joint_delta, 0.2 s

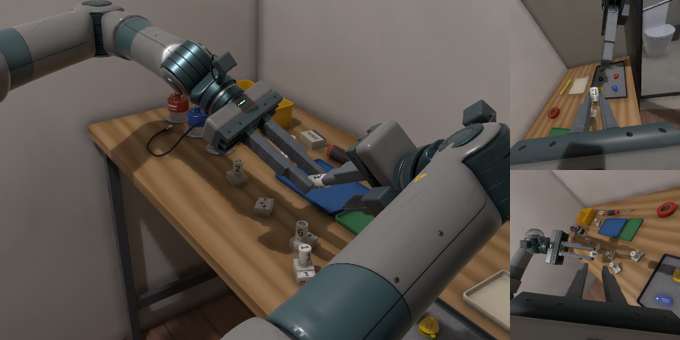R joints 81 -1 -59 52 -65 84 -4, 652 206 1028, -37 76 -54, 65 -21 -73, 33. L joints 78 79 -79 132 -126 38 26, 612 300 990, 76 -43 -49, -58 -79 -22, 20. Torso joints 613. Camera 584 -402 1392, -7 87 -49, 100 8 1

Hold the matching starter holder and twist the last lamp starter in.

R494499505494517496547500 L519491479461637424291480
